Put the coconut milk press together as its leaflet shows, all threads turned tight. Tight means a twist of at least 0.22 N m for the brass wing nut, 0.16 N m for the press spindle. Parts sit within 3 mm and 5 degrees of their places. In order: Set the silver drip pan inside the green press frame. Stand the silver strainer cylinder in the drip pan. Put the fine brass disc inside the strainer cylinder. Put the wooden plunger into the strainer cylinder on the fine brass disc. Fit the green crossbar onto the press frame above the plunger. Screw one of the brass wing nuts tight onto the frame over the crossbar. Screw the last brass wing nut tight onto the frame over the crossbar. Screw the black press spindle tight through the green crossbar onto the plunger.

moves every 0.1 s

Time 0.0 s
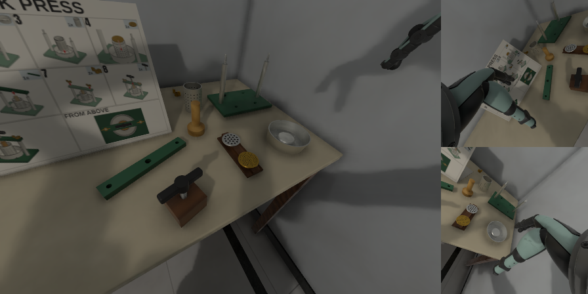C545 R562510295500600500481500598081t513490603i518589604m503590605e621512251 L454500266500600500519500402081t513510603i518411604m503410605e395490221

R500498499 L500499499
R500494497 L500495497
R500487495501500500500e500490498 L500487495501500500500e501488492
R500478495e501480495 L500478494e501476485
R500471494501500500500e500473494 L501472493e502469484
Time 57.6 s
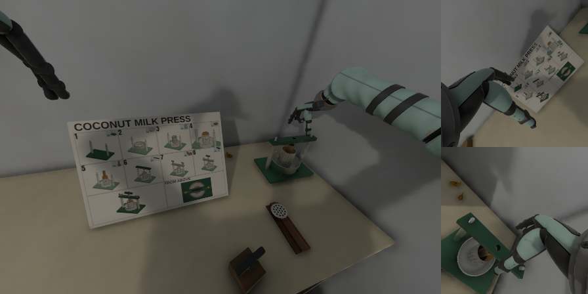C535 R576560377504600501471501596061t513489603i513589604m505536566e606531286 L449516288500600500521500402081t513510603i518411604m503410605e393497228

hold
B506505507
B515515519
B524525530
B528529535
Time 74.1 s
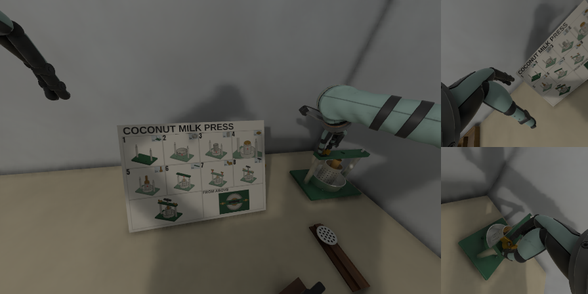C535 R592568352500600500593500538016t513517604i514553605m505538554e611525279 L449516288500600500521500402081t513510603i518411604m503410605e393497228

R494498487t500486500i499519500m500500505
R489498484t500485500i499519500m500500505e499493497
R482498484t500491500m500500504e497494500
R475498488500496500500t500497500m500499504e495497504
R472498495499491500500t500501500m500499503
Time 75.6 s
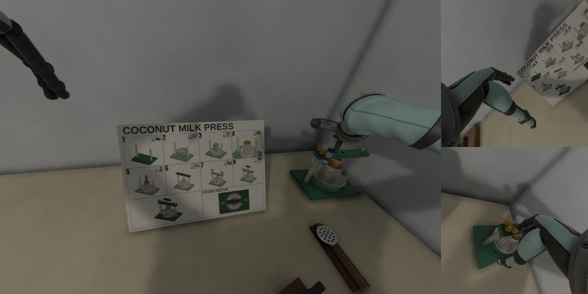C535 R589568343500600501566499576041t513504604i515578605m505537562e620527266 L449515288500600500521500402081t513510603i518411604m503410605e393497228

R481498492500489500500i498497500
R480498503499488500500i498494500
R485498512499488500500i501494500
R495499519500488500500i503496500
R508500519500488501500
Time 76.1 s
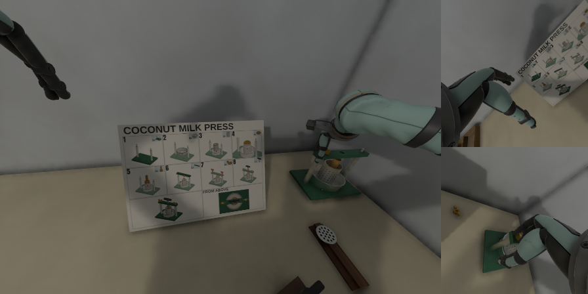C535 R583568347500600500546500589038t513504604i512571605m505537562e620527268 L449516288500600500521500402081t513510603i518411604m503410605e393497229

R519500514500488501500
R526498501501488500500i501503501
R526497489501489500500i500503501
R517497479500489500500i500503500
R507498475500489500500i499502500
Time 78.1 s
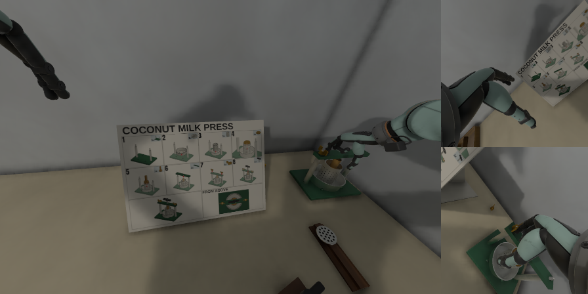C535 R595568340500600501462499593041t513504604i510577605m505537562e627529249 L449515288500600500521500402081t513510603i518411604m503410605e393497228

R490498499i503495501
R492498499500499500500i504496501
Ri504497501
hold
R495499499i505500501
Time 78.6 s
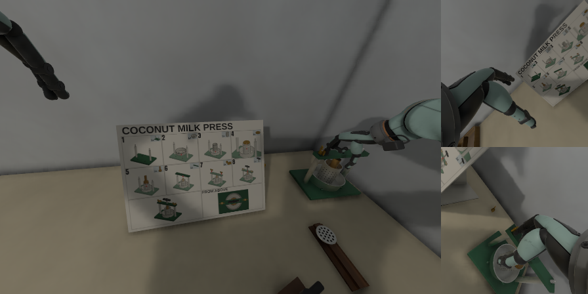C535 R594568341500600501462499592038t513504604i510572605m505537562e627529250 L448516288500600500521500402081t513510603i518411604m503410605e392497229

R495499499
R495498499t500503500i503497500
R497493499t500508500i502492500
R498487500t500512500i502490500
R497485505500495499500t500511500i501489500
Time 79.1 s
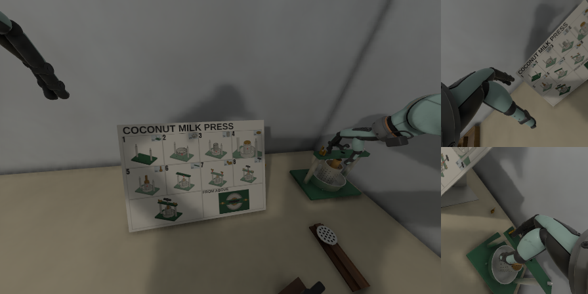C535 R594566341500600500461499592028t513510605i513565606m505537562e627529250 L449516288500600500521500402081t513510603i518411604m503410605e393497228

R496487511500492500500t500511500i500494500
R495492518500489500500t500502500i500498500
R494498521500487500500t501509498i501488497m500500499
R494503519500488500500t500501500i500498500m500499500
R494507514501491499500t500504499i500495499m500499500e491498519
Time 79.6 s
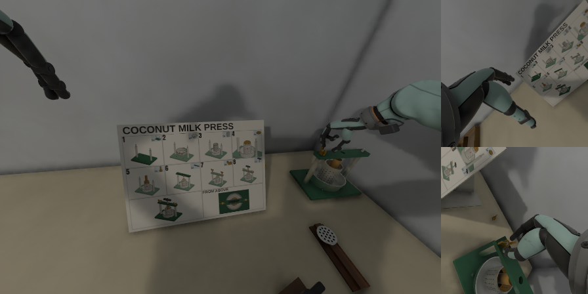C535 R591564351500600499442500581011t513521604i513554605m505536562e623529262 L449516288500600500521500402081t513510603i518411604m503410605e393497228

R496509507501495499500t501515496i502487495m500500498
R499509501t500501500i500503500m500501500
R500506498
R499501498500504500500t499492502i498510503
R499499499500517500500t500496501i499505501m500500501
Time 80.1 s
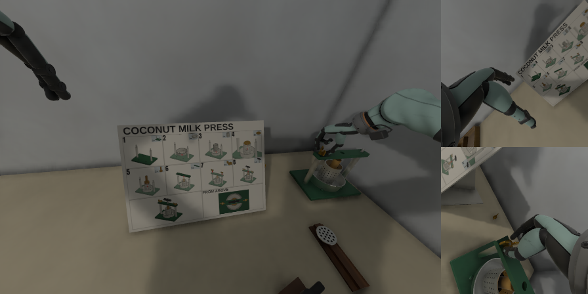C535 R591568353500600500444500583011t513522604i513556605m505537562e622529264 L449516288500600500521500402081t513510603i518411604m503410605e393497229

R499498499500530500500
R499497498501536500500
R499497498501537500500
R499498499500536500500
R499498500500535500500i500499500
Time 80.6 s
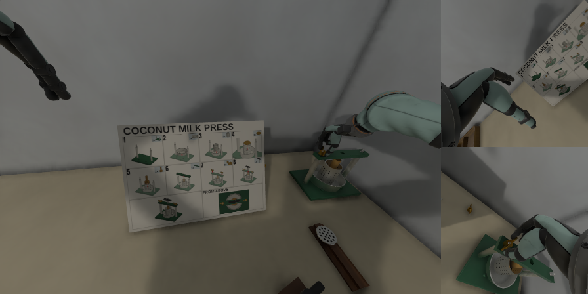C535 R591568353500600500507500600014t511521604i513557605m505537563e623529262 L449516288500600500521500402081t513510603i518411604m503410605e393497229

R499498499500535500500t502505499i500497499m500500499
R499498499500534500500t503510498i500492498m500500497
R500498499500533500500t505515497i501488497
R500498498500528500500t506517496i501486496m500500497e487494518
R500498498500517500500i501486496m500500497
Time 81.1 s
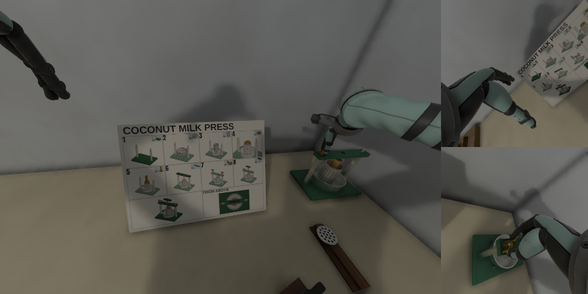C535 R591568353500600500557500582009t506525603i515555605m505537560e619526269 L449516288500600500521500402081t513510603i518411604m503410605e393497228

Rt507512497i500488496
Rt508507499i499491498m500500497
Rt508504500i499494499
R500498498500502500500t508501500i498497499m500500498
R500498498500508500500t508500501i498498499
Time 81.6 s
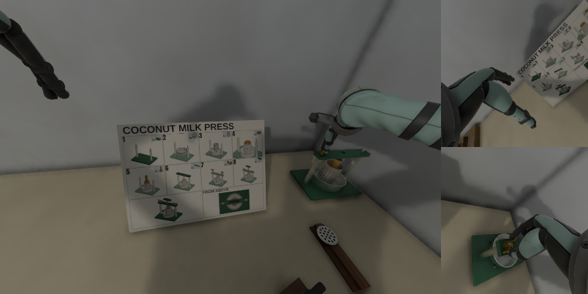C535 R591568353500600501563499578007t505526603i515554605m505537556e618526270 L449515288500600500521500402081t513510603i518411604m503410605e393497228

R500498498499513500500t508499501i498499499m500500501
R500498498499509500500t508499501
R500498497500504499500t508498501i497500500m500500503
hold
Rm500500503
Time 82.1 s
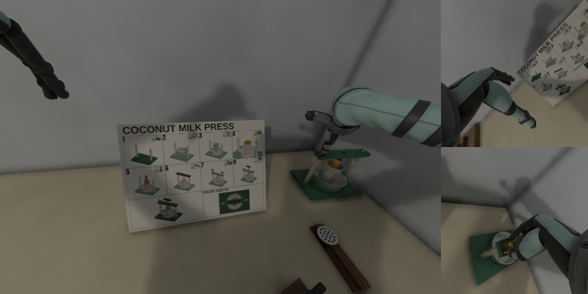C535 R591568352500600501570499572008t504525603i515555605m505537558e616525271 L449515288500600500521500402081t513510603i518411604m503410605e393497228

R500498498500500500500i498500500
hold
Rt508498501
Rm500500501
R499498498500500500500
hold
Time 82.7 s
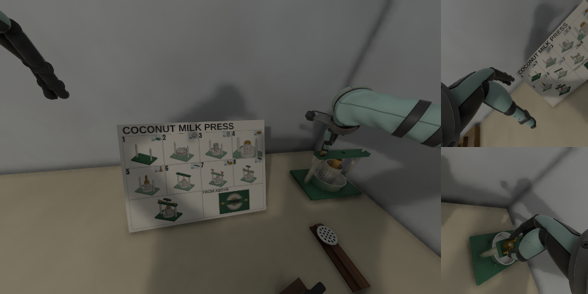C535 R590568353500600501569500573009t505524603i515555605m505537561e616525271 L449515288500600500521500402081t513510603i518411604m503410605e393497228

hold
hold
R499498498500500500500
hold
hold
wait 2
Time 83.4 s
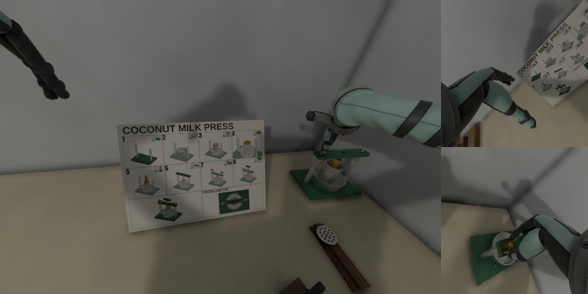C535 R590568353499600501568499573010t504524603i515555605m505537561e616526271 L449515288500600500521500402081t513510603i518411604m503410605e393497228

R500498498499487499500t508498501i499502500
R500498498499471499500t508491502i498509501m500500501
R500497498500471500500t506484501i498516500
R499494499500478500500t504482501i499517500m500500502
R498484500500488500500t502487500
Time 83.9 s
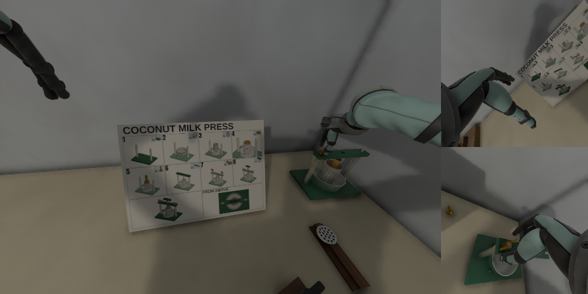C535 R590566353500600500533500594034t512508605i513571606m505537562e620527266 L449515288500600500521500402081t513510603i518411604m503410605e393497229

R496476503500496500500
R486481515500496500500
R477494526500494500500
R476513528501494500500
R478529526501494500500t500501500
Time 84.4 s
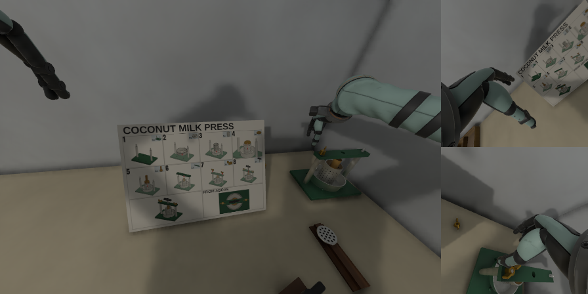C535 R582565364500600500524500597040t513503605i513574606m505537563e615526275 L449516288500600500521500402081t513510603i518411604m503410605e393497228

R481537523501494500500e485509523
R482539520501495500500e484510523
R482540519501495500500e484513522
R482541520501495500500
R482540521501495500500
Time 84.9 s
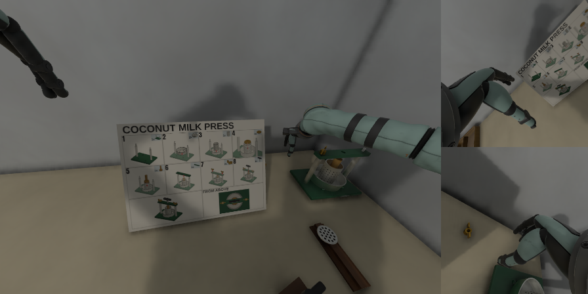C535 R572587376501600499514500599039t513504605i513574606m505537563e606532286 L449515288500600500521500402081t513510603i518411604m503410605e393497228

R481539519501496500500
R473532512501497501500
R465523504501497501500
R465513498
R472505495
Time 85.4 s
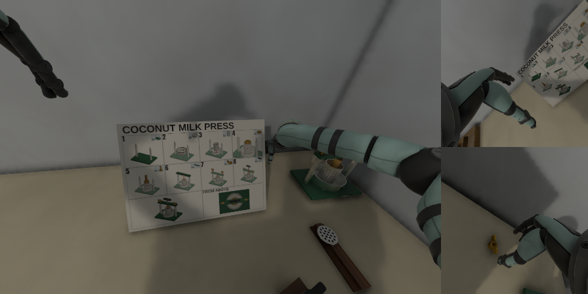C535 R556601380500600500509500600039t513504605i513574606m505537563e597540295 L449515287500600500521500402081t513510603i518411604m503410605e393497228

R483501496
R494499498
hold
R500498498
hold
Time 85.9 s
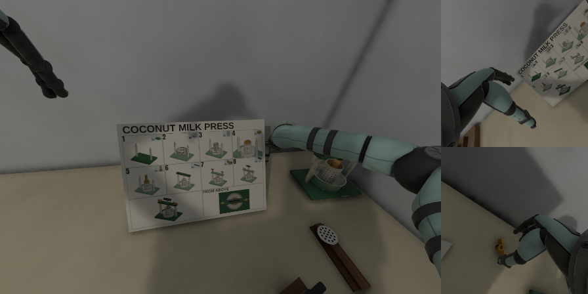C535 R553601379500600500509500600039t513504605i513574606m505537563e595540296 L449515287500600500521500402081t513510603i518411604m503410605e393497228

R499498499
hold
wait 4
R501499498
hold
hold
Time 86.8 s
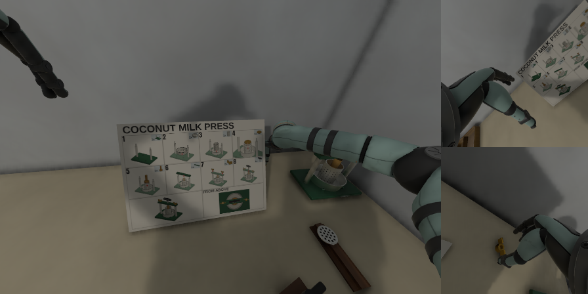C535 R554601379500600500509500600039t513504605i513574606m505537563e595540296 L449515287500600500521500402081t513510603i518411604m503410605e393497228

R500498499
hold
R500499499t500502500i500498500
R500508498500500499500t500504500i500496500
R499517498500501499500e494507504
R499517498t500504500i500496500e494506504
R500513498t500503500i500496500
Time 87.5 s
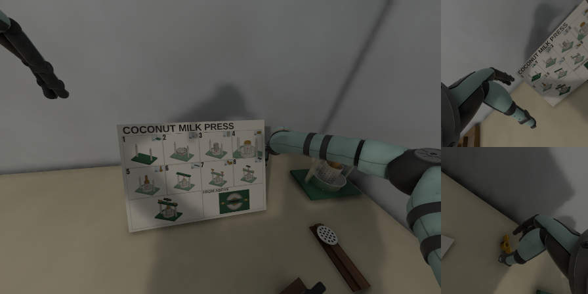C535 R553607379500600500510500600033t513508605i513570606m505537563e594542297 L449515288500600500521500402081t513510603i518411604m503410605e393497228

R500508498t500503500i500496500
R500503499t500504500i500495500
Rt500504500i500495500
Rt500504500i500495500
Rt500504500i500494500
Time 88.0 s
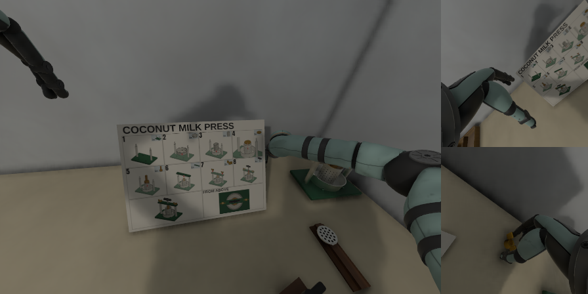C535 R553610379500600500510500600024t513513605i513563606m505537563e594543298 L449515288500600500521500402081t513510603i518411604m503410605e393497228

Rt500504500i500494500
Rt500504500i500494500
Rt500504500i500494500
Rt500505500i500494500
Rt500505500i500493500
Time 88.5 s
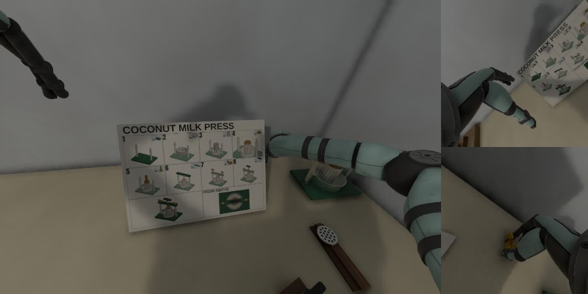C535 R553610379500600500510500600015t513519605i513555606m505537563e594543298 L449515288500600500521500402081t513510603i518411604m503410605e393497228

Rt499505500i500493500
Rt500505500i501494500
Rt500505500
Rt500501500i501496499
Rt500505498i501492497m500500499
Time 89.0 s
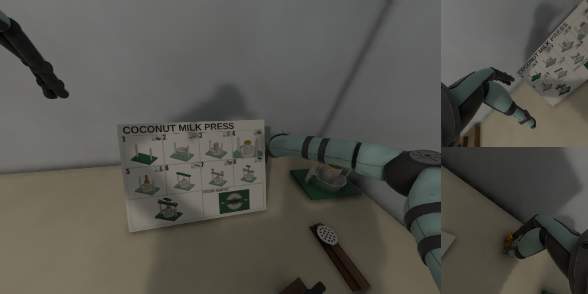C535 R553610379500600500510500600007t513523605i514550606m505537563e594543298 L449515288500600500521500402081t513510603i518411604m503410605e393497228

Rt501509497i502488496m500500497
R500496499t501512497i502488496
R502485499t501512497m500500497
R508475500m500500497
R524475503
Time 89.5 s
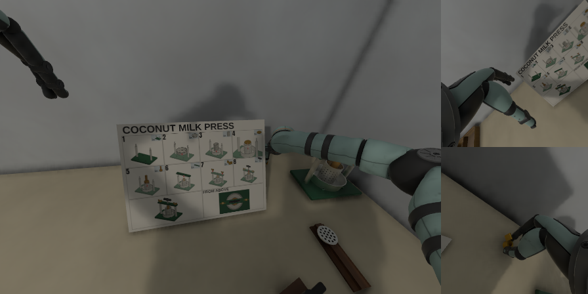C535 R555605379500600500510500600006t512524604i514548606m505537559e595541296 L449515287500600500521500402081t513510603i518411604m503410605e393497228

R540478505500501500500t502512497m500500497
R544475500500504500500
R542470494500508500500
R538465489500511500500m500500498
R536463486500513500500
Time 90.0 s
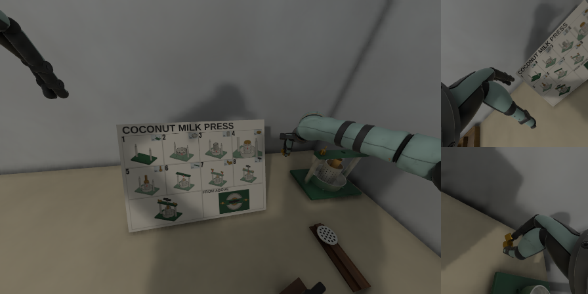C535 R575592379500600500518500598006t512524604i514548606m505537556e605536288 L449515288500600500521500402081t513510603i518411604m503410605e393497228

R535464485500514500500e511485485
R537465485500514499500t503511497m500501498e509484486
R537465485500514499500e509488486
R538465485500514500500
R539467485499515500500
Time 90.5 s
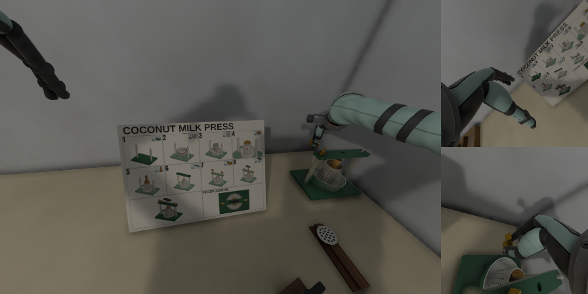C535 R598572372500600501545499589006t514524605i514548606m505538553e612529279 L449516288500600500521500402081t513510603i518411604m503410605e393497228

R540470484499516499500
R543476483500517499500
R545481482500517500500
R546483481500517500500
R544486482500517499500
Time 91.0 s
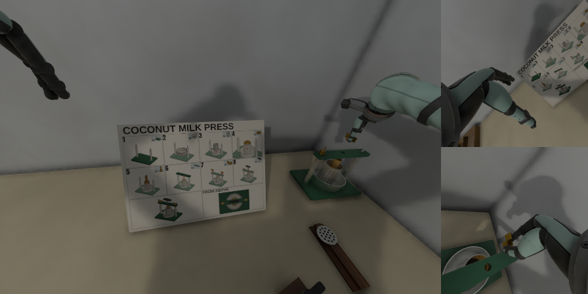C535 R619561364499600500568500573006t514524605i514548606m505538553e617527272 L449516288500600500521500402081t513510603i518411604m503410605e393497228

R533497487500513499500
R520508492500508499500
R509507495
R502502497
hold
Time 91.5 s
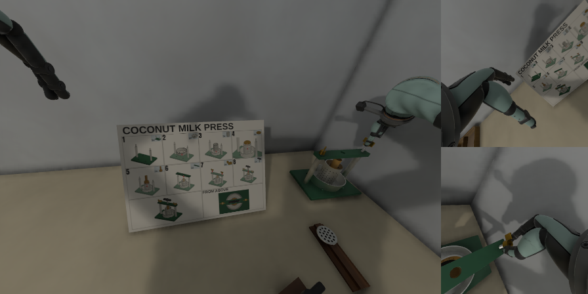C535 R633562359500600500579500561006t514524605i514548606m505538553e619528269 L449516288500600500521500402081t513510603i518411604m503410605e393497228

R499498499500501500500
hold
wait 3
R499497498
hold
hold
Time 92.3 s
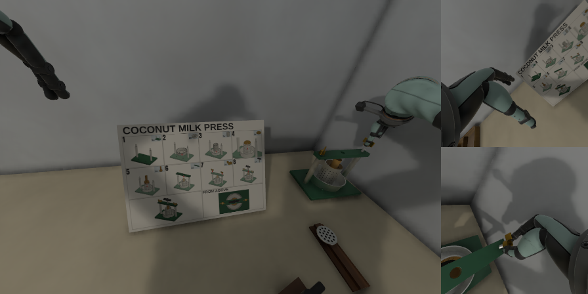C535 R633562359500600500580500560006t514524605i514548606m505538553e618528270 L449516288500600500521500402081t513510603i518411604m503410605e393497228

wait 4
R498498499
hold
hold
R499497498
R500498498
R502501499
R503503500
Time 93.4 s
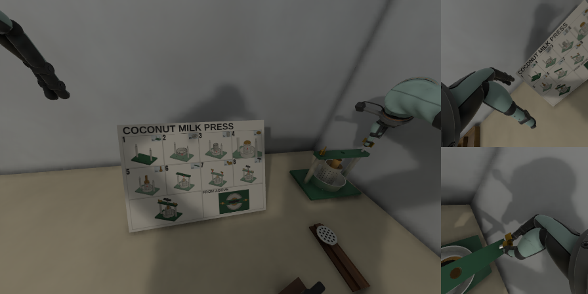C535 R633563359500600500580500560006t514524605i514548606m505538553e619528270 L449516288500600500521500402081t513510603i518411604m503410605e393497228

R502502499
hold
R499502498
R499505499
R499505499
